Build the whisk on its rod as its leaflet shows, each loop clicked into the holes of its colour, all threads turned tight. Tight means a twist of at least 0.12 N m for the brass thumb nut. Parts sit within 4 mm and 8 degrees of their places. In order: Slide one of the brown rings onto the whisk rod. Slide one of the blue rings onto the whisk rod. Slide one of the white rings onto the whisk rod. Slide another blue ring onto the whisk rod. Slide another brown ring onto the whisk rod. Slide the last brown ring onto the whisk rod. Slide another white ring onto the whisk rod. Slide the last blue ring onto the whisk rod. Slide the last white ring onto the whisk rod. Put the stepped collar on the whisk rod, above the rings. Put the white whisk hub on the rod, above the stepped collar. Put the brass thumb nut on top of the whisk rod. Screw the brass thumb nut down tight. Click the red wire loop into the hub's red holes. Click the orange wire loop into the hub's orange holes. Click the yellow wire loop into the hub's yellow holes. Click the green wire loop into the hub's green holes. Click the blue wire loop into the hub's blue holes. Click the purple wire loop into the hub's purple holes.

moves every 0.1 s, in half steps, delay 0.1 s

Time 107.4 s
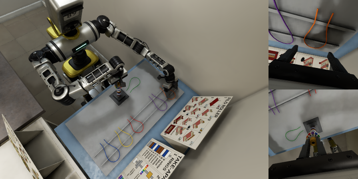C564 R485695356499600500410499457021e425653317 L586732360535587464571500571098e520693434

R500500500500616500500e496488499
R500500500500616500500
R500500500500614500500
R500500500500614500500
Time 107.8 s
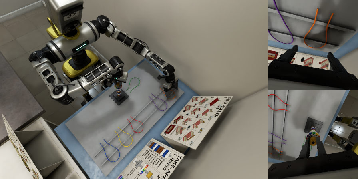C564 R485695356500600500409500542021e425651317 L586732360535587464571500571098e520693434

R500500500500616500500e498484502
R500500500500616500500
R500500500500614500500
R500500500500614500500
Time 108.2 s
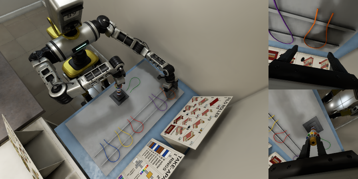C564 R485695356500600500475500597021e424648317 L586732360535587464571500571098e520693434

R500500500500616500500e498486502
R500500498500616500500
R500500498500614500500
R500500500500614500500e497482504
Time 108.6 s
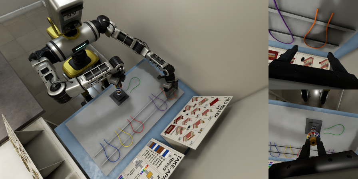C564 R485695356500600500559500581021e424646318 L586732360535587464571500571098e520693434

R500500500498616500500
R500500500498616500500
R500500500500614500500e497484504
R500500500500614500500
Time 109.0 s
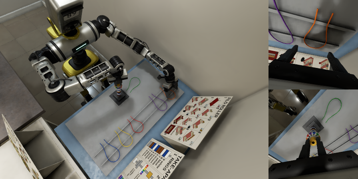C564 R485695356500600500600500506021e423642319 L586732360535587464571500571098e520693434

R500500500500616500500
R500500500500608500500e497480506
R500500500500566500500
R500500500500522500500
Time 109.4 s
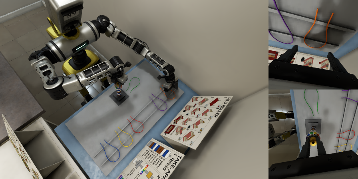C564 R485695356500600500578500438021e423638320 L586732360535587464571500571098e520693434

hold
hold
R500500500500450500510
R500500500500402500500
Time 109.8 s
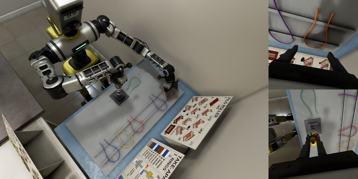C564 R485695356499600500586501449031e423639319 L586732360535587464571500571098e520693434

R500500500500386500500
R500500500500384500500e501514496
R500500500500386500500
R500500500500386500500
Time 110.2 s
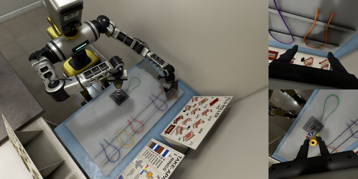C564 R485695356500600500594500534031e423643318 L586732360535587464571500571098e520693434

R500500500500384500500e503516496
R500500500500384500500
R500500500500386500500e502510498
R500502498500386502500
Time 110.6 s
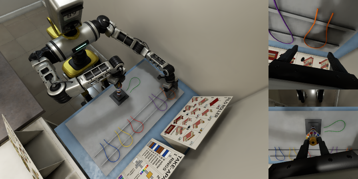C564 R485695356500600500533500594031e424646318 L586732360535587464571500571098e520693434

R500500500500386502500
R500500500500384500500e500510498
R500500500500384500500
R500500500500386500500
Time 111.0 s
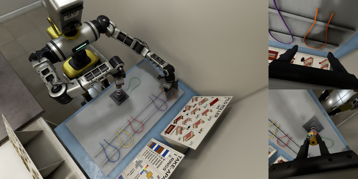C564 R485695356500600500448500585031e424649317 L586732360535587464571500571098e520693434

R500500500500386500500
R500500500500384500500e502506500
R500500500500384502500
R500500500500386500500
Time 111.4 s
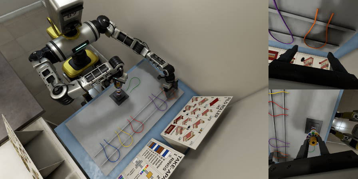C564 R485695356500600500401500514031e425651317 L586732360535587464571500571098e520693434

R500502500500386500500e504508501
R500500500500384500500
R500500500500384500500
R500500500500386500500e500502500
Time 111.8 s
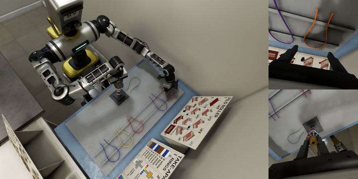C564 R485695356500600500426500432031e425654317 L586732360535587464571500571098e520693434

R502500500500386500500
R500500500500384500500
R500500500500384500500
R500500500500394500500
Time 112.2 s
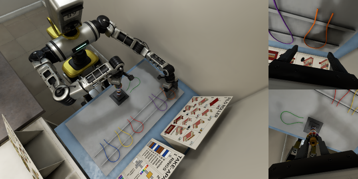C564 R485695356500600500505500400031e426655317 L586732360535587464571500571098e520693434

R500500500500434500500
R500500500
hold
hold
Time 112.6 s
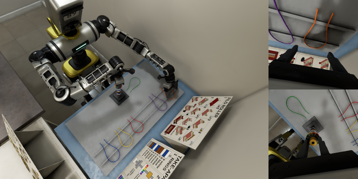C564 R485695356500600500534500406031e426656317 L586732360535587464571500571098e520693434

R500500500500550500487e498490500
R500500500500598500500
R500500500500614500500
R500500500500614500500e498492500
